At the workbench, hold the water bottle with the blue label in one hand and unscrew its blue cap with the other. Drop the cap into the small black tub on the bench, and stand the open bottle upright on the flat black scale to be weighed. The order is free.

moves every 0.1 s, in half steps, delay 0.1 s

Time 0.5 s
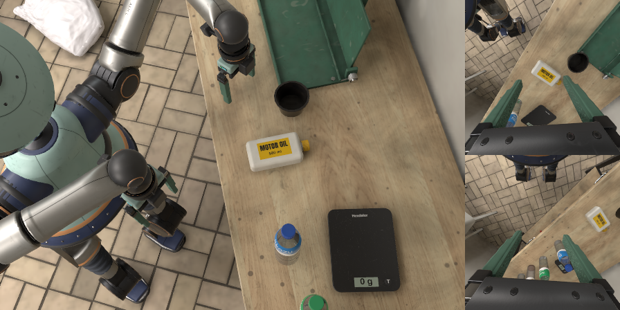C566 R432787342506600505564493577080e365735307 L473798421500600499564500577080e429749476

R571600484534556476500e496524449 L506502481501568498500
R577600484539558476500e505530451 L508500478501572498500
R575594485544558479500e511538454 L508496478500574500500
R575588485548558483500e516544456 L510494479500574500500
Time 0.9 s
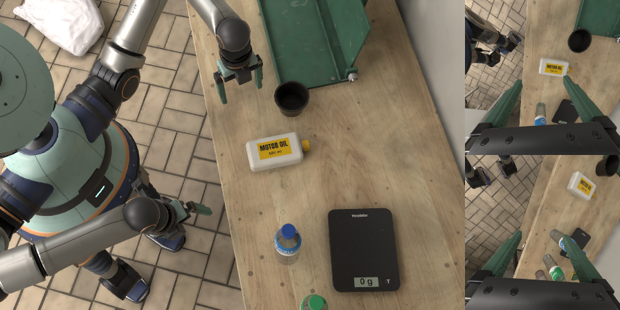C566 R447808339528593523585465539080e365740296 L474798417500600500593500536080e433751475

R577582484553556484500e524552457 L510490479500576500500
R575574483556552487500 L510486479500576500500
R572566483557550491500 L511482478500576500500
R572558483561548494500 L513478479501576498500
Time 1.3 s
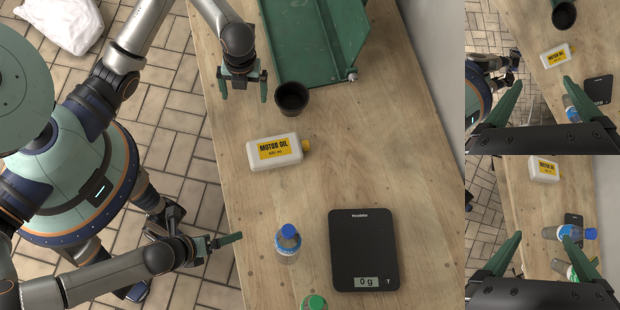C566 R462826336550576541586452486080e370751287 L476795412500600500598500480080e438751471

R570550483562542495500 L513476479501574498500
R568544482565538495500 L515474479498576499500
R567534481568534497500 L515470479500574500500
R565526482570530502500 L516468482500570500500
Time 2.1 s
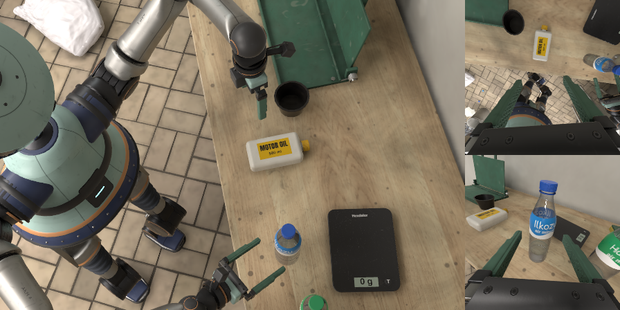C566 R488840330575529560563498422080e376804274 L481784405500600500541500409080e444748461

R502498501
hold
hold
hold
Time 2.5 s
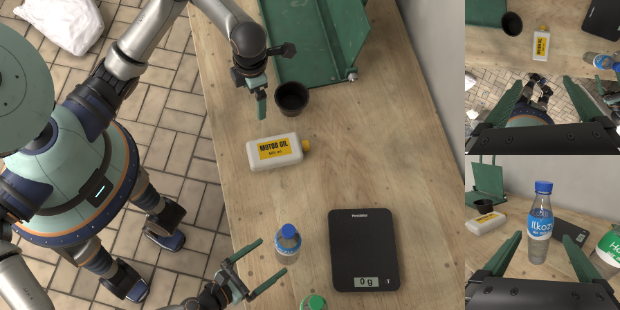C566 R489839330575527560562500422080e376808275 L481784405500600500539500408080e444748460

R505506510500500500494
R513512522
R528518532
R541518538
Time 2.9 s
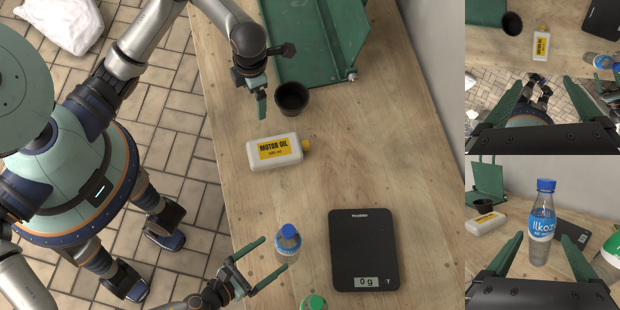C566 R490841332575527560562500422074e378809277 L481784405500600500539500408080e444748460

R546518542
R544518538500500500500
R535514527
R526508519
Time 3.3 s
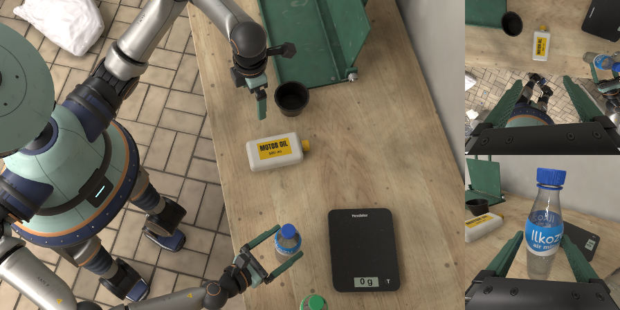C566 R500845341575527560563500422074e386812287 L481784405500600500539500408080e444748460

R512504510 L500500500
R505502504
hold
hold
R498500499500500500494 L500500500500502500476
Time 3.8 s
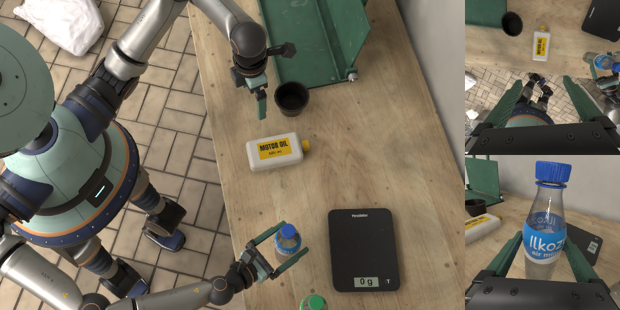C566 R503846343575527560562500422074e390814292 L481784405500600500539500408080e444748460

hold
R500500500500500500494
hold
R500500500500500500494
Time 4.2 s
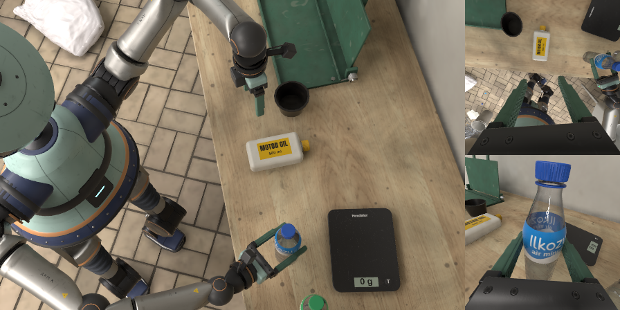C566 R503846343575527560562500422064e389814291 L481784405500600500538500408060e444748460

hold
R500496500
R498482509500500500494 L504502495500508500500
R493464520 L508504488500518500500
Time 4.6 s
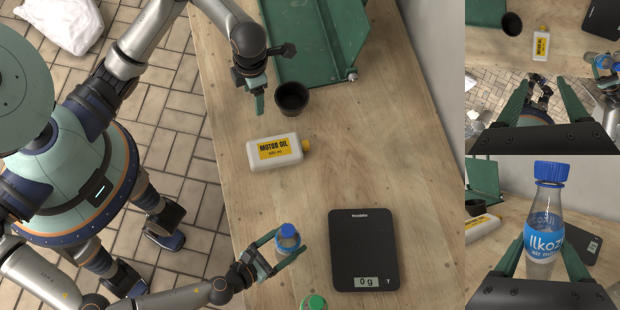C566 R503846343575527560562500422060e389814291 L481784405500600500538500408056e444748460

R484454547500502500500 L511506478500530500500
R475452573 L513508472498540499500
R466458595500502500494 L517514465498550499500
R466468602500504500500 L520516462500556500500
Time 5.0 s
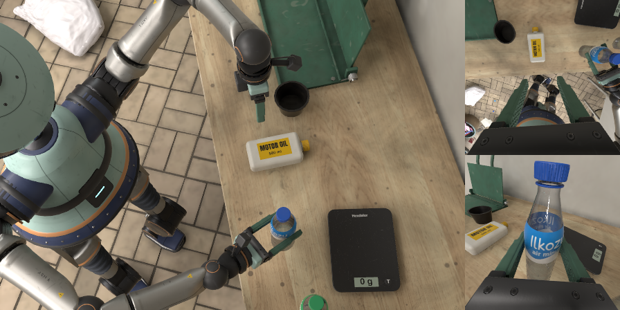C566 R500837352576527559562500421057e390805289 L484785401500600500518500402056e446748456

R468474609 L521520460501558498500
R474478607502504501504e529452549 L521524460498558499500
R490484604500506500500e534464565 L519528466498552499500
R506490597500506500500e536470581 L515532470500544500500
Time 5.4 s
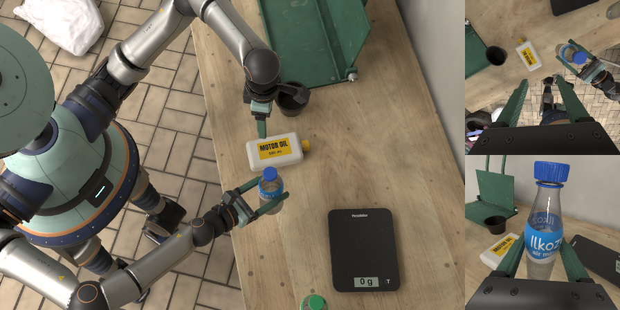C566 R493832372577527558560500420056e395792296 L488789393500600500481500402056e451749449

R520494575501504498500 L511530481500528500500
R522500548500504500500 L505524491500514500500
R516500519 L500512497
R506498505 L498504499
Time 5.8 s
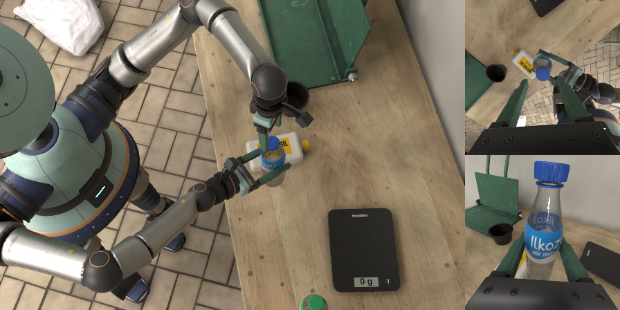C566 R496830391580527554556500417056e401788310 L491796388500600500455500411056e453752446

hold
L500500500500500500500
L502502501
L509514505
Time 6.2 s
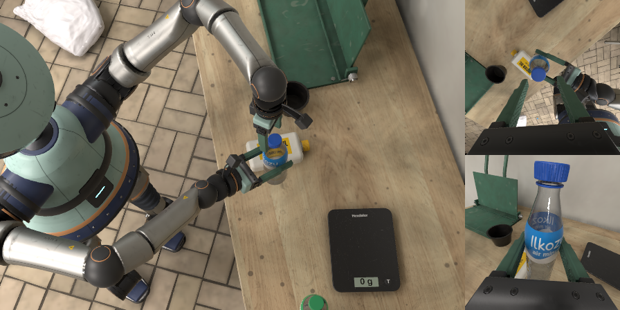C566 R497830392580527554556500417056e402788312 L491796388500600500454500411056e453752446

L513526509
L512534508
L506534502
L502522501
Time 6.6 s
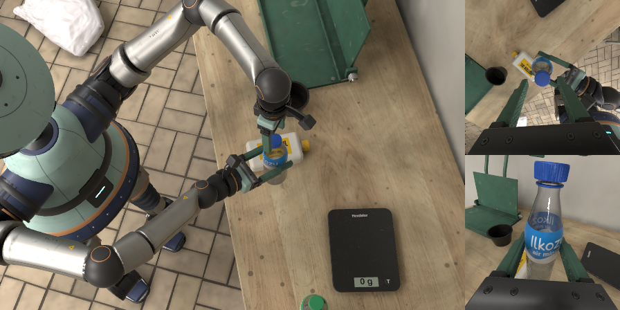C566 R497830392580527554556500417056e402788312 L493801389500600500454500411056e455754447

L500508500
hold
hold
L500500500500500500460
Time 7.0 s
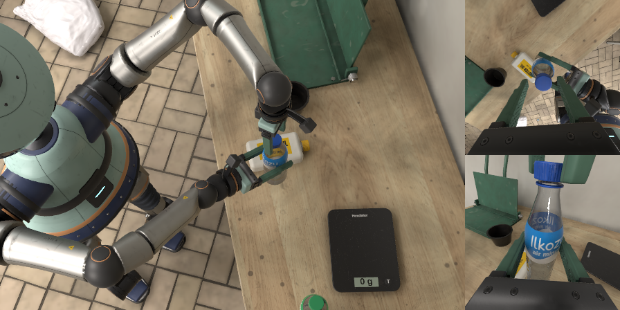C566 R497830392580527554556500417056e402788312 L493804389500600500454500411056e455755448

L500500500500500500460
L500500500500500500460
L500500500500500500460
L498500499500500500464
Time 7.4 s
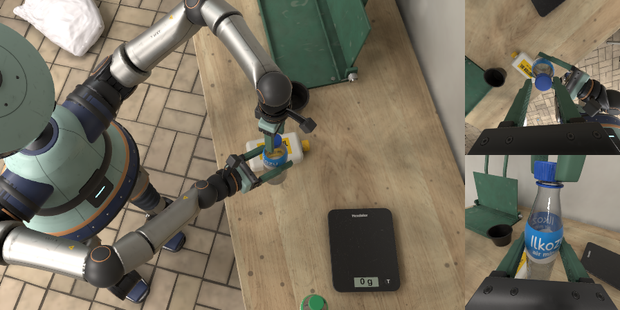C566 R497830392580527554556500417056e402788312 L493804389500600500454500411036e455755448

R500498500
L500500500500494500500
L500500500500484500500
L500500500500464500500
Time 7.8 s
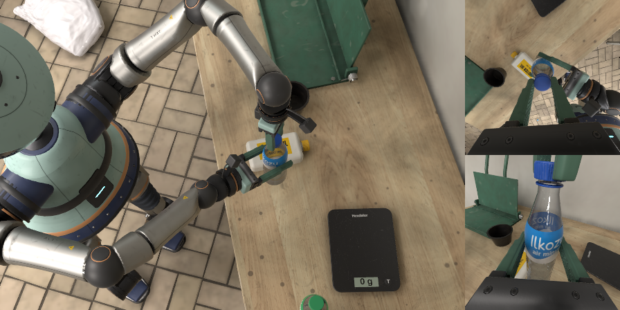C566 R497830392579527554557500417056e402788311 L493804389500600500455500411031e455755448

R501500498500504500500 L500500500500440500500
R500500500500504500504 L502500501500420500500
L502500501500402500500
L502500501501392498500
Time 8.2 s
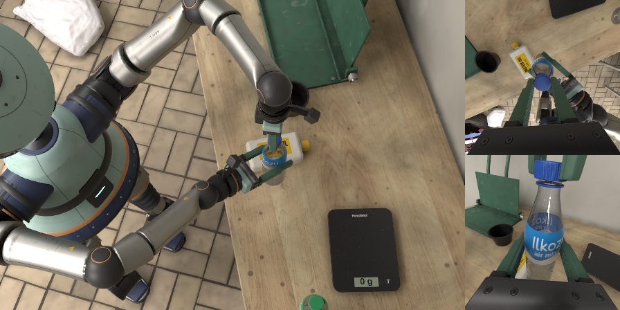C566 R497830392579527555557500418055e402789311 L493804389499600500483500401031e454753447

L502500501501392498500
L500500500501392498500e494490498
R498498499502500501500 L502500501501394498500
L502502501500394500500e502502501
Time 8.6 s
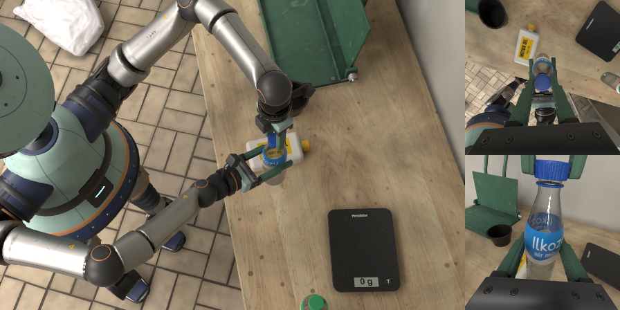C566 R497830392580527553556499417054e402788312 L493804389499600500566500425031e452750447

L502502501501392498500
L502502501501392498500e500500500
L503500500501394498500e502502501
L503502500501394498500e502502501
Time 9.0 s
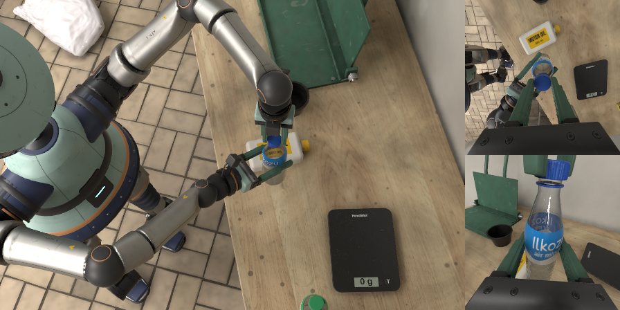C566 R497830392580527554556500417054e402788312 L493804389499600500600501495031e452750446

L502502501501392498500e500500503
L502502501501392498500
L502502501501394498500e499500502
L502502501501392498500
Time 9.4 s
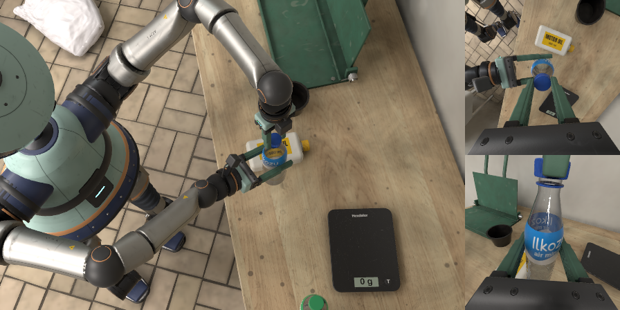C566 R497830392580527553556500417054e402788312 L493803389499600499574501567031e452750446

L502504501501392498500e503504503
L502502501501394498500
L502504501503394500500e502502501
L502502501503392500500
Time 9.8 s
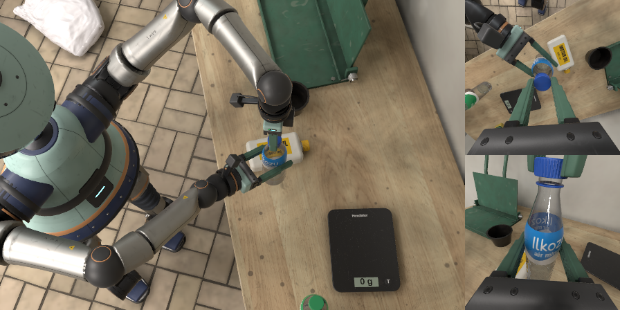C566 R497831392580527554556500417054e402789312 L493803389499600499504501600031e452750447

L502504501501392498500e502504501
L502504501501392498500
L500504503503392500500e502502501
L502502501503394500500e503502503
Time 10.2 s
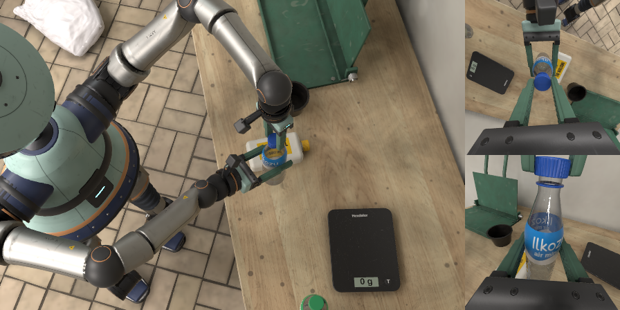C566 R497831392580527554556500417054e402789312 L493803389499600499431500573031e452750446

L502506501501392498500
L502506501501400498500
L499504502500418500500
L499500502502444501500
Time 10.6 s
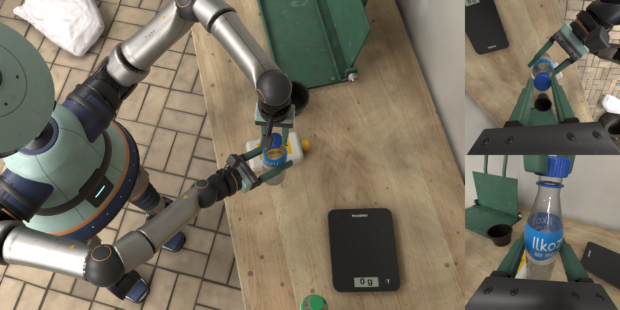C566 R497831392580528553556500417054e402788312 L493803389500600500400500504031e451748446

L502494501502476501500
L500486500500494500500
L499476502
L499478502
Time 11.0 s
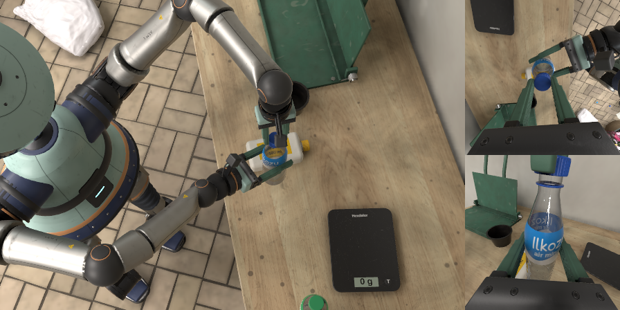C566 R497830392580528553555500417054e402787312 L493802389500600500402500479031e450746445

L500488500
hold
hold
L498500499
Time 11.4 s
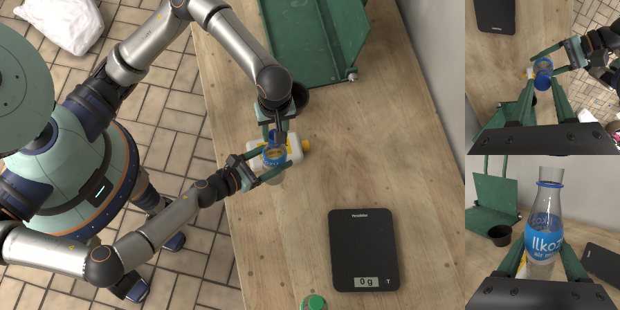C566 R497830392580527553555500417054e402788312 L493799389500600500402500479031e449746445

hold
hold
hold
hold
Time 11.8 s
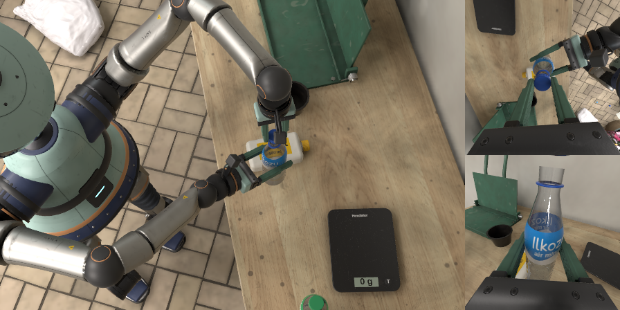C566 R497830392580527553555500417054e402788312 L493799389500600500402500479031e449746445

L500504521501502498500
L501512545
L502538565500504500500
L505566575499506502500e502546572
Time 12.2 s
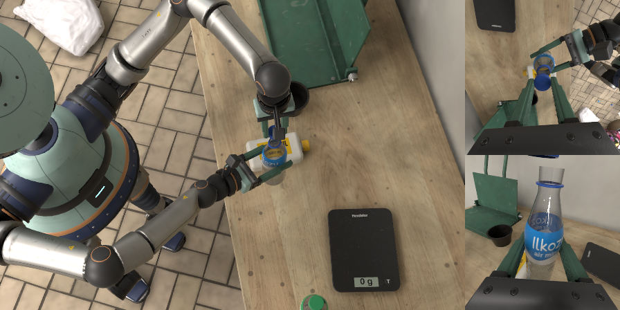C566 R497830392580527554556500417054e402788312 L493800393501600500402501480031e448746449

L511578583500506500500e502556578
L515574587500504500500
L520568591500504500500
L525564595501504498500
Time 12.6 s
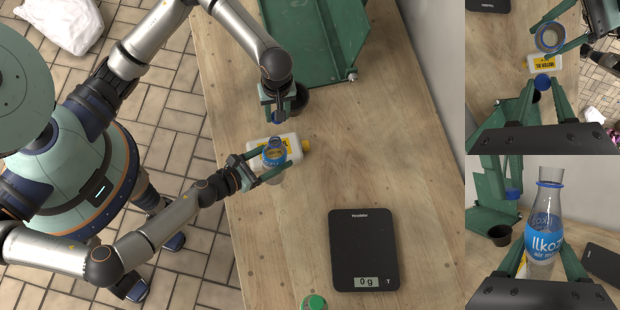C566 R497830392580527553556500417054e402788312 L495815411500600499401500484031e448757465

L527560594503504500500
L529562593503504500500
L530566588501504498500
L526574583501504498500
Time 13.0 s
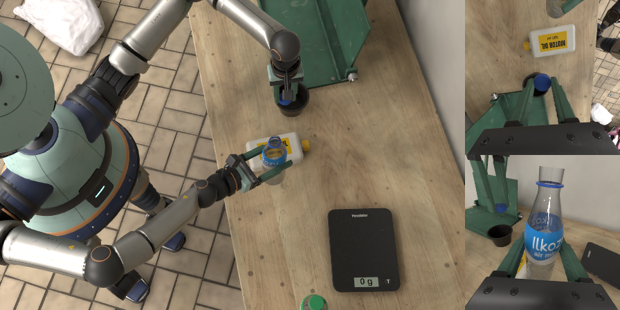C566 R497830392580527553556500417054e402788312 L501829431500600500401500487031e446771477

L521588568500504500500
L517594551500504500500
L509580529501504498500
L505560512
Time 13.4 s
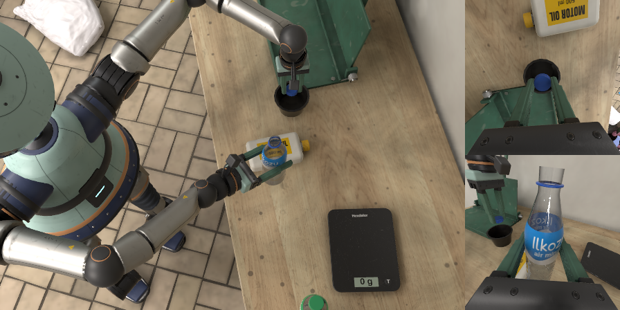C566 R497830392580527553556500417054e402788312 L505848446499600499400499490031e444784483

L502534504
hold
hold
hold
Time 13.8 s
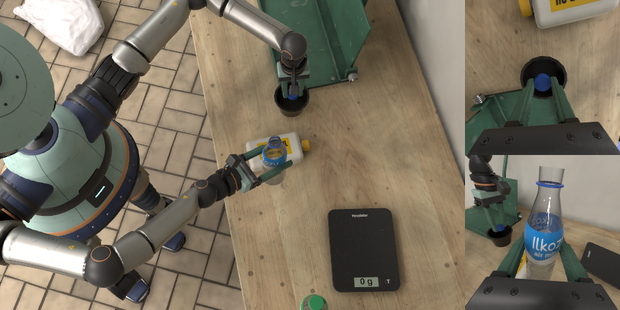C566 R497830392580527553556500417054e402788312 L506857448500600500400500491031e444786483

hold
hold
L498500499500500500531
hold
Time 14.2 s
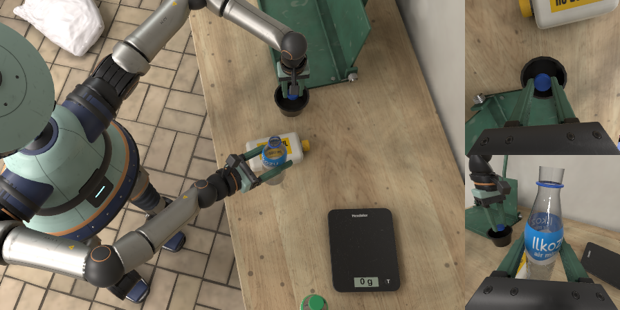C566 R497830392580527553556500417054e402788312 L506856448500600500400500491031e444786483

L500500500
hold
hold
hold
